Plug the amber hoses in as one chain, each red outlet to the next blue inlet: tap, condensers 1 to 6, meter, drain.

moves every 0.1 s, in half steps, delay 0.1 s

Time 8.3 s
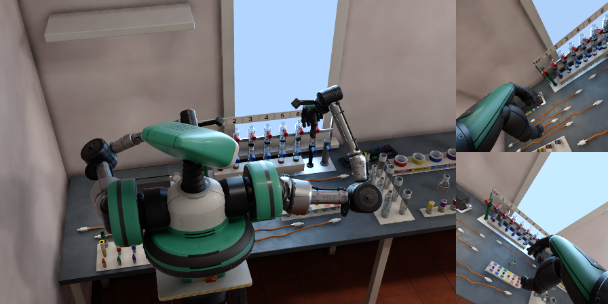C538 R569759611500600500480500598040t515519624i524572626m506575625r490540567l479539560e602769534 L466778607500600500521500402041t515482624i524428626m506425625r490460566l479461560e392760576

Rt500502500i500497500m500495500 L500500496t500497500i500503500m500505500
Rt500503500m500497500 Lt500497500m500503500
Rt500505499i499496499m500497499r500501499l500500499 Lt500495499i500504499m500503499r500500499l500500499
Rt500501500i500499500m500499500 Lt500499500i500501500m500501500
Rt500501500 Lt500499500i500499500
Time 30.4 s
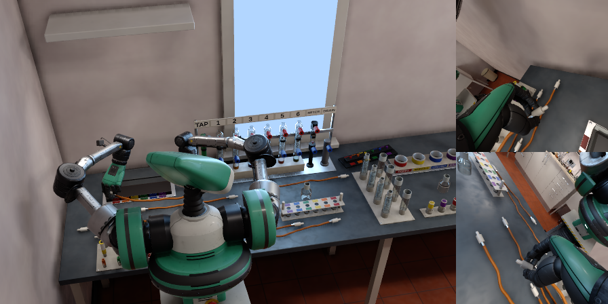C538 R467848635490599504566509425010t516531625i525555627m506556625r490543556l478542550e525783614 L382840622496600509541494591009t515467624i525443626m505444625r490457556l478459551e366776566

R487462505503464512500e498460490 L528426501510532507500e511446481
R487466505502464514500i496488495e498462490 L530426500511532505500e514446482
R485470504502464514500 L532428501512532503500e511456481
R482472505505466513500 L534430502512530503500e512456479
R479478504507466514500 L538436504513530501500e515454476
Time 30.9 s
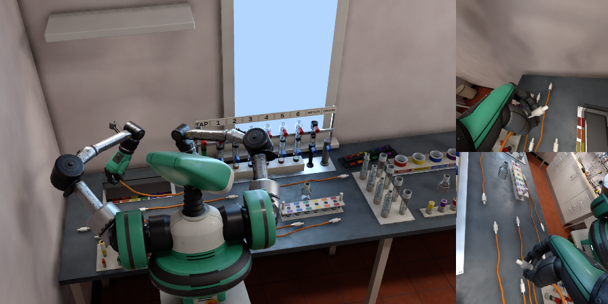C538 R463839637477597502585521451010t516530625i524555626m506556625r490543556l478542550e525776612 L390821623495598521566487574009t515467624i525443626m505444625r490457556l478459551e369764561

R478478506506466516500 L540438504513532499500e514460478
R476482505508468517500 L544442504512532499500e510472483
R473480506511468516500 L546444505511532496500e506478485
R472482503512468516500 L550450507510532493500
R471482502514470517500 L549456508509530491500
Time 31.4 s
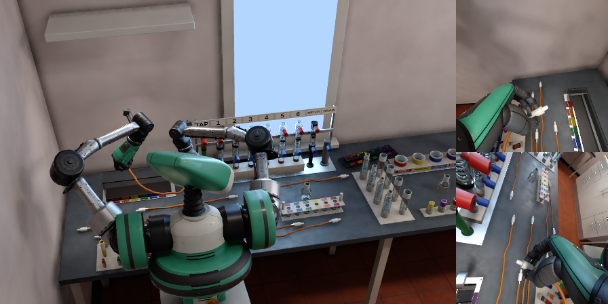C538 R456834638463593501591536480010t515531625i524555626m506557625r490543556l478542550e526773611 L402805624505595531584479551009t515467624i525443626m505444625r490457556l478459551e371756556

R469482502518472519500 L551462509507530490500
R469482502517474521500 L552468510505530489500
R470482500519476521500i498489496m499493497 L552476512501528487500
R472482499521480522500e526504501 L551484514499526487500
R474482499521482522500 L548492515498524486500e514498513
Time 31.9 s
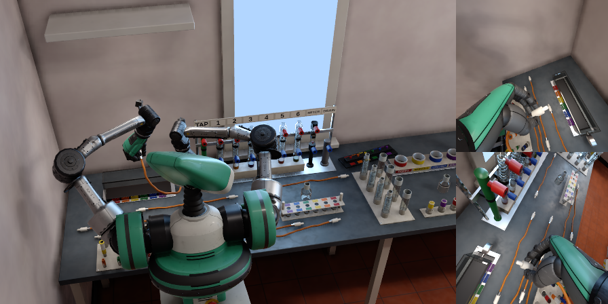C538 R447829638446584506584553509010t514531625i525555626m506557625r490543556l478542550e531771610 L416798627523592531591469527009t515467624i525443626m505444625r490457556l478459551e374755557

R476484500522484520500 L545496513497520488500
R481484498517488516500 L533496510498514490500
R488490497510492511500 L522500505497510492500
Rt504517495m500492496 L510500502
hold
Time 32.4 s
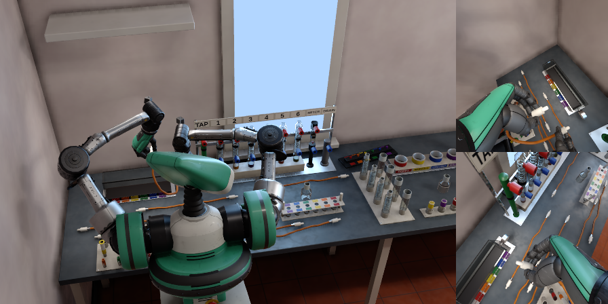C538 R442825638435576510575561524010t514531625i525555626m506557626r490543556l478542550e536771610 L424797629533591525591462517009t514467624i525443626m505443625r490457556l478459551e376755560

R500500500500500500500
L501498498
L501498498
Ri496488495
L500500500
B500495500
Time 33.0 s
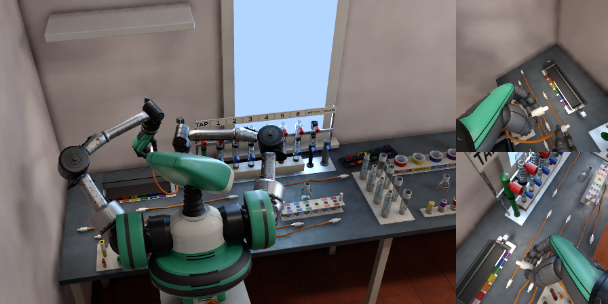C538 R442825638435576510575561524010t515531625i525555626m506557625r490543556l478542550e536771610 L424797629533591525591462517009t514467624i525443626m505443625r490457556l478459551e376755560

B500484499
R503500499 B501470498
B501457497
B501448497
B500442497
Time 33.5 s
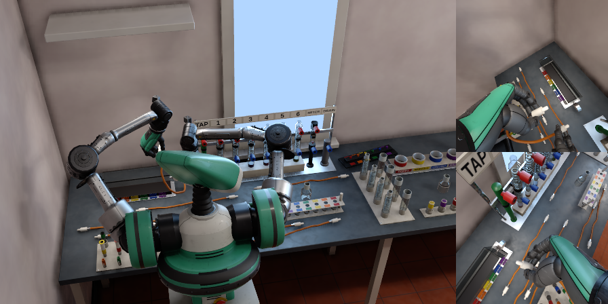C538 R456826642436576511576561523010t515531625i525555626m506557625r490543556l478542550e553771613 L438797632534591525591462516009t514467624i525443626m505443625r490457556l478459551e392755564

B500441497
B501442497
B501448497
B501455497
B500466498
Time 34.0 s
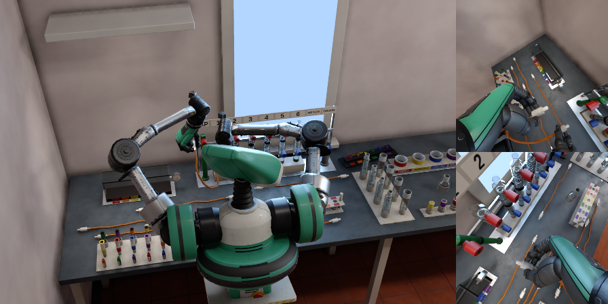C538 R487826648435575511576562522010t515531625i525555626m506557625r490543556l478542550e582771618 L469797639533591524591462515009t514467624i525443626m505443625r490457556l478459551e421755571

Rt505517495 B500479499
hold
hold
hold
hold
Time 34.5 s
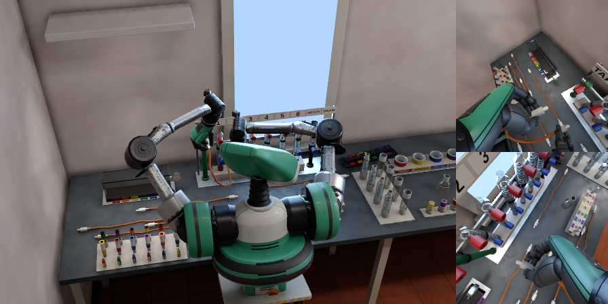C538 R494826649436576512576561522010t515531625i525555626m506557625r490543556l478542550e587771619 L476797640534591524591462515009t514467624i525443626m505443625r490457556l478459551e426755572

hold
hold
hold
hold
hold
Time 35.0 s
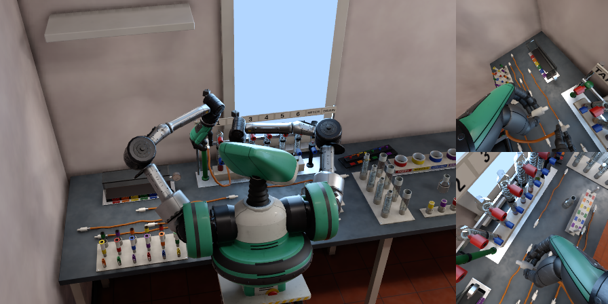C538 R495826649436576512576561522010t515531625i525555626m506557625r490543556l478542550e587771619 L476797640534591524591462515009t514467624i525443626m505443625r490457556l478459551e426755572

hold
R501510503496502500500 L500508504498500499500
R499522506492504499500 L500522511496498498500
R495544511486506498500 L499544522492496499500
R493560516479508497500 L500560530488496497500
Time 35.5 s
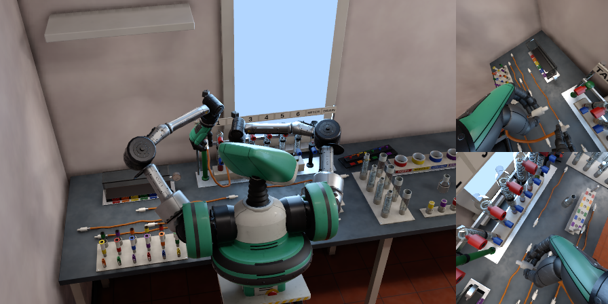C538 R494829650436576510577562518010t515531625i525555626m506557625r490543556l478542550e585774620 L476800642534591523591462516009t514467624i525443626m505443625r490457556l478459551e427757575

R493572525473510497500 L497572540486496498500
R493572530473510497500 L496572549484494497500
R493560532477508497500 L494560548486496496500
R493544530484506497500 L494542543490498498500
R495524522490504498500 L494524533494498499500
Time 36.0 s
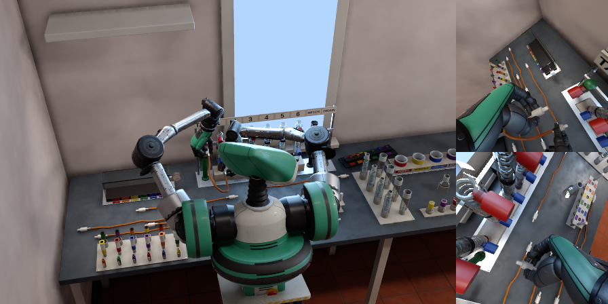C538 R492846657439579498579561499010t515531625i525555626m506557625r490543556l478542550e577785624 L475817653536593512589462525009t514467624i525443626m505443625r490457556l478459551e433765586

R496512514 L496512520496498498500
R499502508497500501500 L499504508
L501500503500500500500
R500498500500500500500
hold
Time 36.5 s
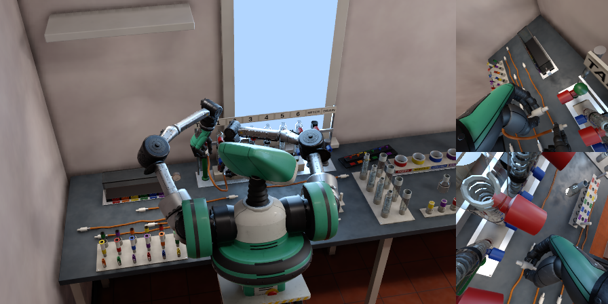C538 R492849660439579495579561495010t515531625i525555626m506557625r490543556l478542550e575787624 L474820657536593509589463526009t514467624i525443626m505443625r490457556l478459551e435766588

R500500500
R499500506 L498500505
R499500513 L495500511
R497500521502500501500 L494500519502498501500
R494500528 L493498525e516500509
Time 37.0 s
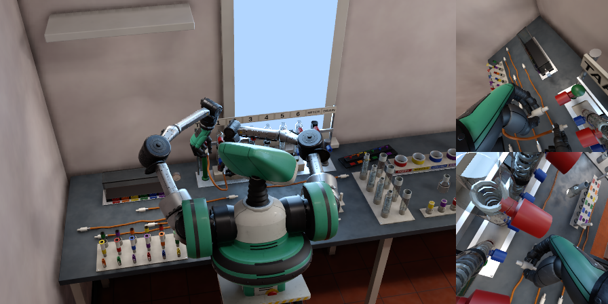C538 R492849663439579495579561496010t515531625i525555626m506557625r490543556l478542550e573788624 L474820659536593510589463527009t514467624i525443626m505443625r490457556l478459551e436767589

R495498526 L493498525e517500510
R497498521501498498500 L496498520501498498500
R497498516 L496500514
R497498512 L498498510
R497500507 L499500506
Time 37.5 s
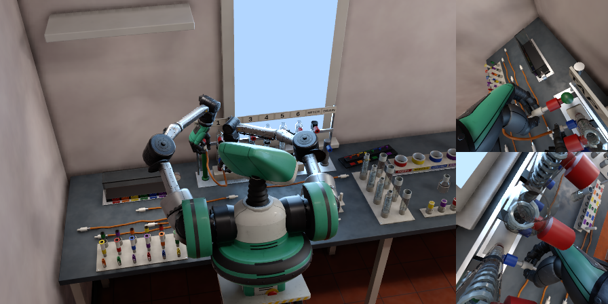C538 R491849668439579495579561497010t515531625i525555626m506557625r490543556l478542550e569789624 L472820664536593511588462527009t514467624i525443626m505443625r490457556l478459551e439767591

R500500504 L500500504
hold
L499498502502500501500
R499498502
hold
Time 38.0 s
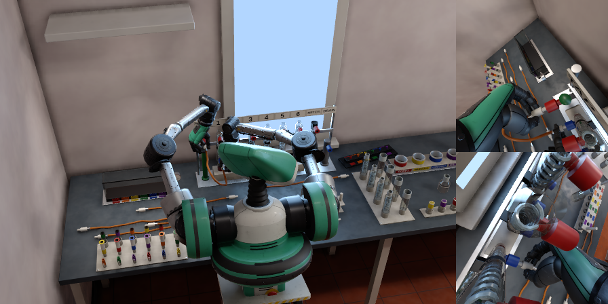C538 R490849669439579495579561497010t515531625i525555626m506557625r490543556l478542550e568789624 L472820665536593511589463527009t514467624i525443626m505443625r490457556l478459551e440768591

Rt504519495i496486495m500491496
R499498502502502501500t505526491i496483493m499488494r500499500l500500501 Lt504472489i496514494m500512494l500499500
R500498504506504496500t507541480i494475488m499481489r500499501 L501498507498500505500t507458478i495522490m499520489r500500501l500500501
R499496508511506490500t509550468i491469482m498475483 L500498511495500511500t509451469i494527486m499524485
R494494513511506485500t510551468 L501498513494500513500t509451468
